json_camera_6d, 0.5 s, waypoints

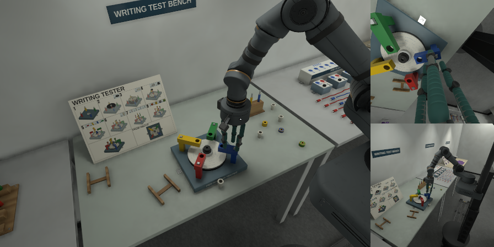R 182 80 868, 7 75 65, 98 -16 8, 39. Base. Camera 786, -7 -75 -66
{"arm": {"position": [0.182, 0.080, 0.868], "rotation": [-0.164, -0.639, 0.751, 0.984, -0.158, 0.080], "gripper": 0.039}, "base": [0.000, 0.000, 0.000]}

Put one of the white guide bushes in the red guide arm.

{"arm": {"position": [0.245, 0.033, 0.908], "rotation": [-0.173, -0.642, 0.747, 0.983, -0.164, 0.086], "gripper": 0.039}, "base": [0.000, 0.001, 0.000]}
